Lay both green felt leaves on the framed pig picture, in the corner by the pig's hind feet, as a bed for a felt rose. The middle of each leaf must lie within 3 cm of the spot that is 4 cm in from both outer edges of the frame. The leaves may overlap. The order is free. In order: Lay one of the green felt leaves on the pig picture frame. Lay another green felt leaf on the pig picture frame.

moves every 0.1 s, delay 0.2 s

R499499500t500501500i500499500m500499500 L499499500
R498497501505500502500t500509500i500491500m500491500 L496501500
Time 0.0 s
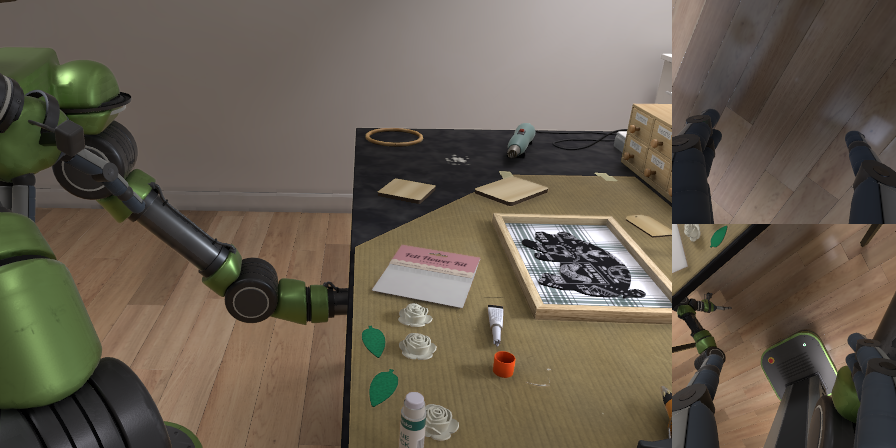C525 R435570388529595509457521412126t500425646i512574647m488574647e456577321 L545720496531594487412523460126t500575645i512426647m488426647e458654503

R497494502512501506500t500512500i500488500m500488500 L491503501500500499500
R498490503522501511500t500511499i500489499m500489499 L483506501500500497500
R500486503530501514500t500510499i500490499m500490499 L474509502500500496500
R504482503538499516500t500511500i500489500m500489500 L465513502500500495500
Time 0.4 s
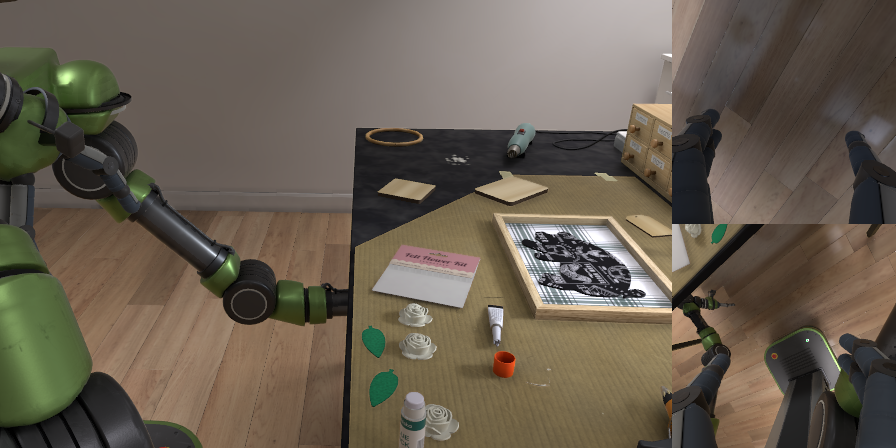C525 R434569388526595516456526414111t500435646i512563647m488563647e455578319 L543721496531594487412524460126t500575645i512426647m488426647e457655503

R508478502543498517500t500512500i500488500m500488500 L458516502500500495500
R512474500547497517500t500512500i500488500m500488500 L452519502500500494500
R515473498549495517500t500512500i500488500m500488500 L449520502500500494500
R518473496550494517500t500512500i500488500m500488500 L448520502500500494500
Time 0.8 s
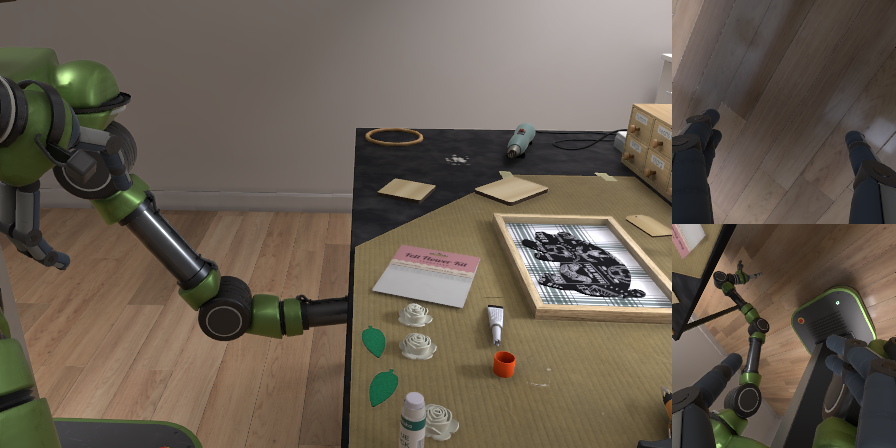C525 R436563390509584554450550429084t500449645i512550647m488550647e448597314 L533725497536592487413528459126t500575645i512426647m488426647e444664503

R520474496550492517500t500512500i500488500m500488500 L447520502500500495500
R523477495549490517500t500512500i500488500m500488500 L448520502500500495500
R524480496548488517500t500512500i500488500m500488500 L448520502499500495500
R526484497547486519500t500505500i500496500m500496500 L451519502499500494500
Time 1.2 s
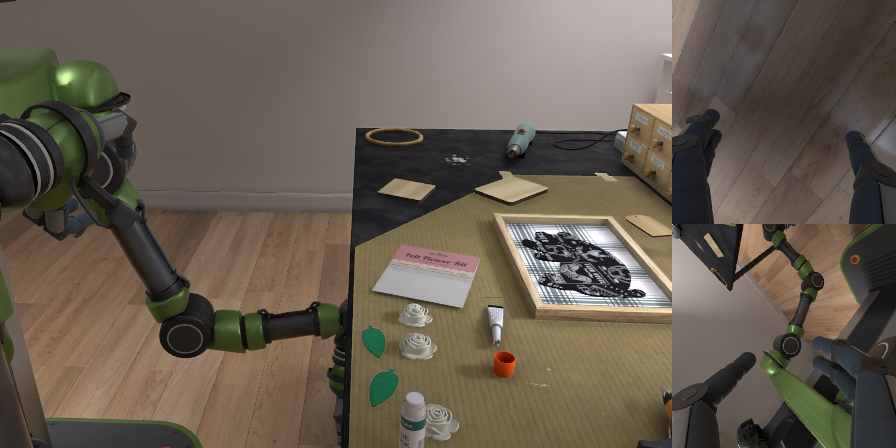C525 R441554390491543590442571460056t500463646i512536647m488536647e444624321 L516732497542590488415534459126t500575645i512426647m488426647e425673502

R528488498546485520500t500510498i500492499m500492499 L456517502500500494500
R529492501545483521500t500504500i500496500m500496500 L463514502500500495500
R530496504544481522500t500504500i500495500m500495500 L471511502
R530501507542479524500t500511497i500491498m500491498 L480508501500500498500
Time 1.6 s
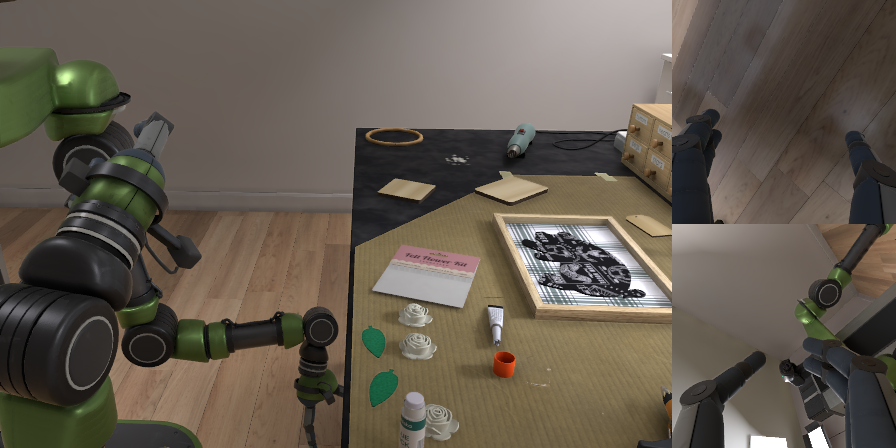C525 R449547389473489596431572489035t500474645i512526646m488526646e441648341 L501738498547587487417539459126t500575645i512426647m488426647e406678500

R530504510541478525500t500501500i500499500m500499500
R529508513540477526500t500498501
R528510515539476526500i500503501m500503501
R528513515538475526500
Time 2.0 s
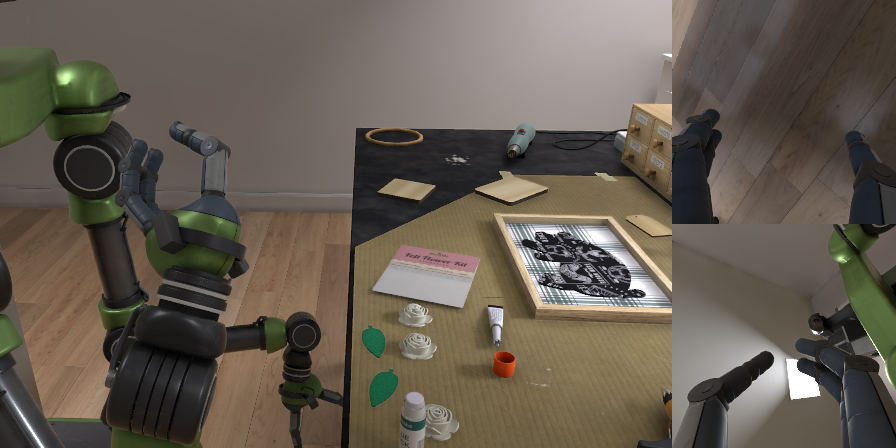C525 R459546390462440570416554501024t500480644i512521646m488521646e433665365 L495740498550586487418541459126t500575645i512426647m488426647e397678499

R527515515537475527500
R526518513537475527500
R525519510538475526500
R526521506539476525500
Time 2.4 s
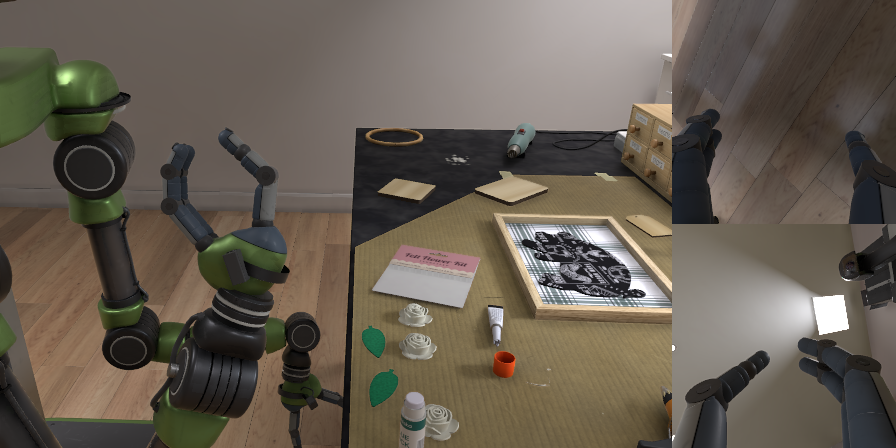C525 R468549394471408527404528493030t500476645i512523646m488523646e419674383 L495740499550586487418541459126t500575645i512426647m488426647e397678499

R527523502540477525500
R528526497542478524500
R529529492543480523500
R530532488545483522500
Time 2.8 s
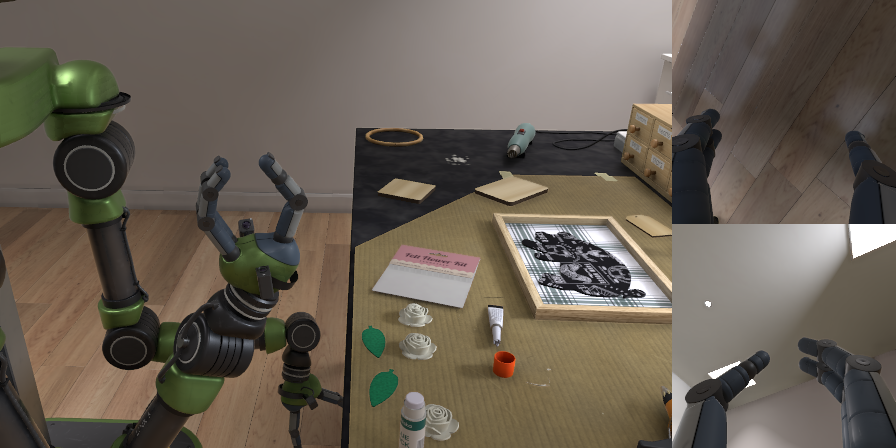C525 R477555394497402480404508474030t500476646i512523646m488523646e408677390 L495740499549586487418541459126t500575645i512426647m488426647e397678499

R531534485546485521500
R530536484547488520500
R529537484549490519500
R527538485550492518500
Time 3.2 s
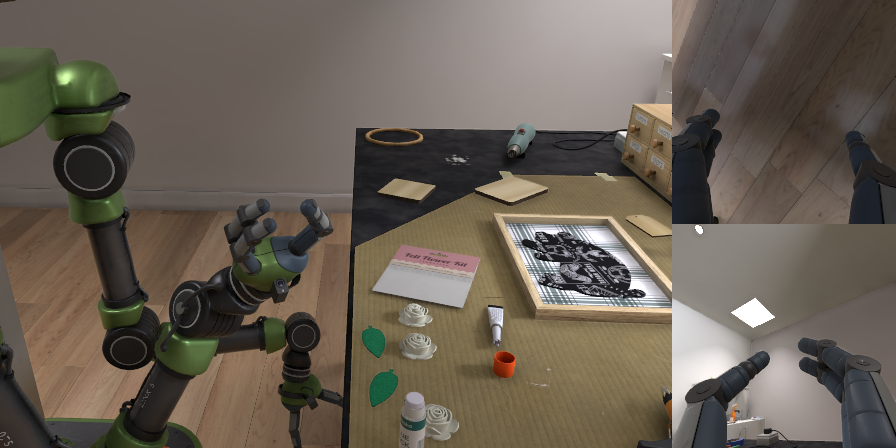C525 R488566389526426438409503458030t500476646i512523646m488523646e408677395 L495741499549586487418541459126t500575645i512426647m488426647e397678499

R525537487550494517500
R521533490550496517500
R518529493550498516500
R513521496548500514500
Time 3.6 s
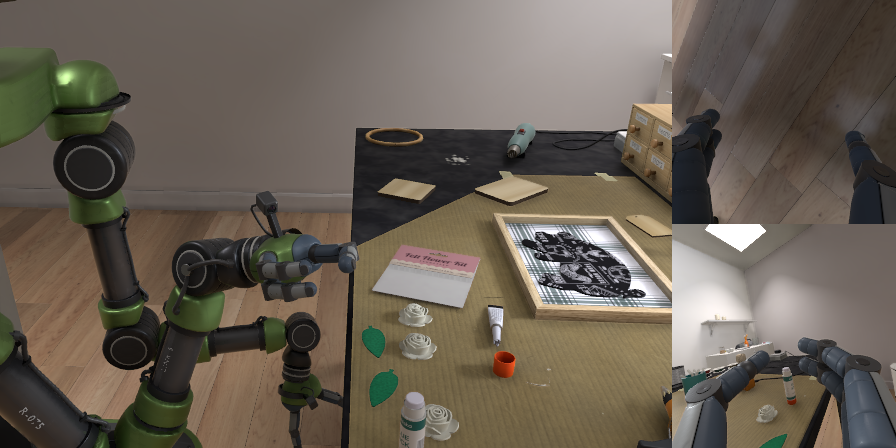C525 R497579384543474413412510453030t500476646i512523646m488523646e420672404 L495741499549586487418541459126t500575645i512426647m488426647e397678499

R509514498545501513500
R504506499539501511500
R501500500534501509500
R498496500528502507500
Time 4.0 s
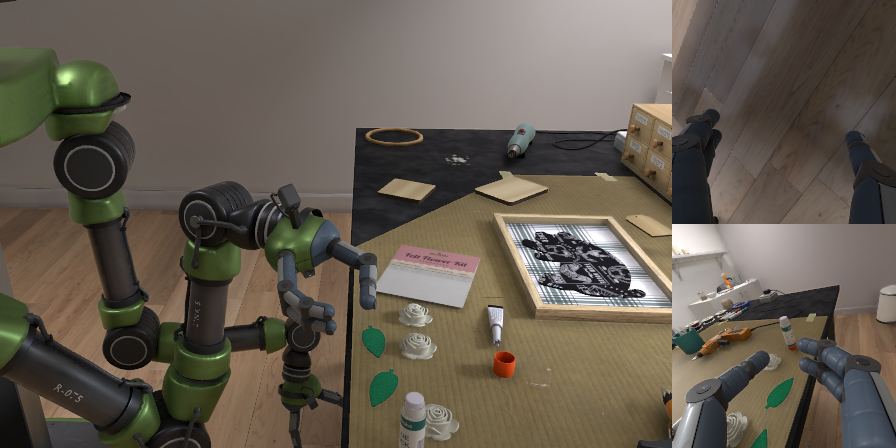C525 R502587382543527414410520461030t500476646i512523646m488523646e439661413 L495741499549586487418541459126t500575645i512426647m488426647e397678499

R497493499523502505500
R497493499516502504500
R497495499510501502500
hold
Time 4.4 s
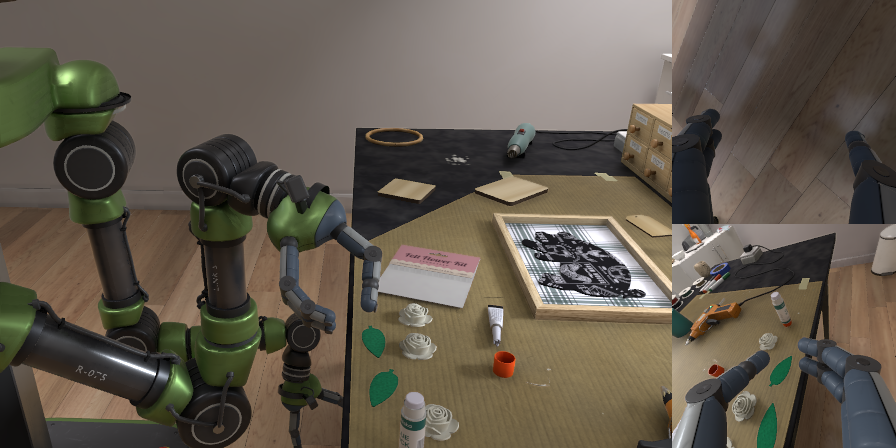C525 R502587383539555426408524469030t500476646i512523646m488523646e454647415 L495741499549586487418541459126t500575645i512426647m488426647e397678499

hold
hold
hold
hold
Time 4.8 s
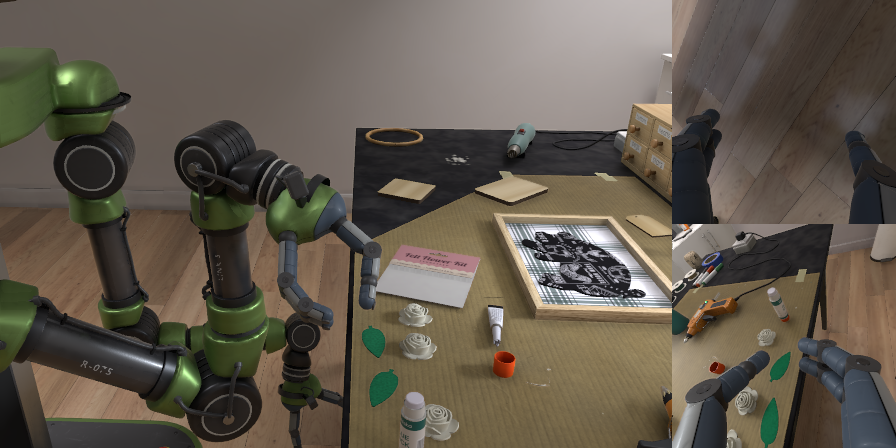C525 R502587383538560429407524471030t500476646i512523646m488523646e459643415 L495741499549586487418541459126t500575645i512426647m488426647e397678499

hold
R499499498
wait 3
R499500500
L499499500
L499498500
Re497501498 L499496500e500496500
L500493500e501494500
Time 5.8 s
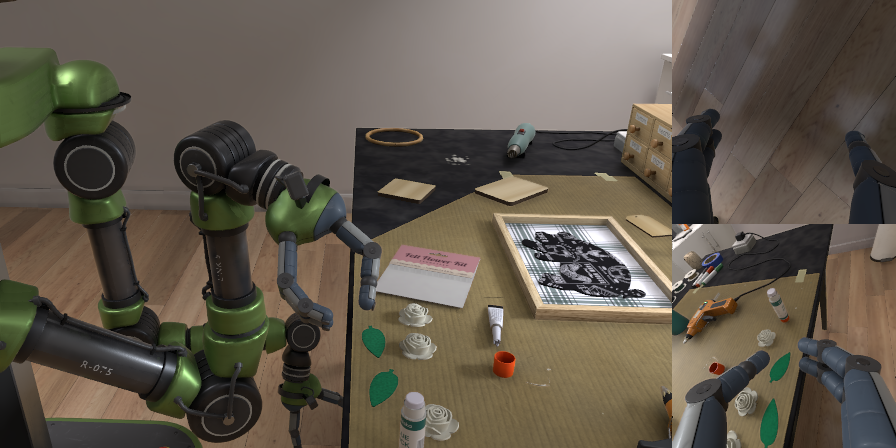C525 R502587383538560429407524471030t500476646i512523646m488523646e459643415 L495740499549586487418541459126t500575645i512426647m488426647e397678499

R499500499e493500497 L500491500e501491500
Re491501496 L500489500e501489500
Re490500495 L500487500e501487500
Re488499495 L500485500e501485500
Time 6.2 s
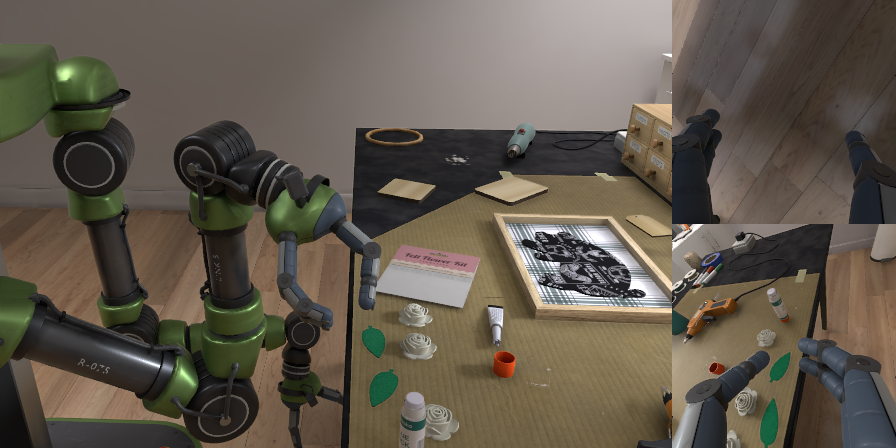C525 R502587383538560429407524471030t500476646i512523646m488523646e458643415 L495738499549586487418541459126t500575645i512426647m488426647e397677499

Re487499494 L500483500e500484500
R499500500e485499494 L500481499e500482500
Re483498493 L499479499e500480500
R499500500e481497492 L499478499e500478500
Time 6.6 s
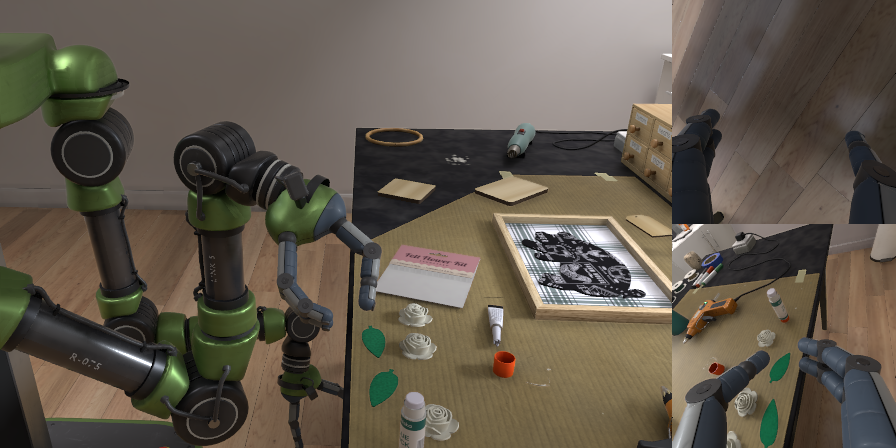C525 R502587382538560429407524471030t500476646i512523646m488523646e454643413 L495734499550586487418541459126t500575645i512426647m488426647e397673499

Re479497491 L499476500e500476500
Re477496490 L500475500e501475500
Re476495490 L500473500e501473500
Re475493489 L500472500e501472500
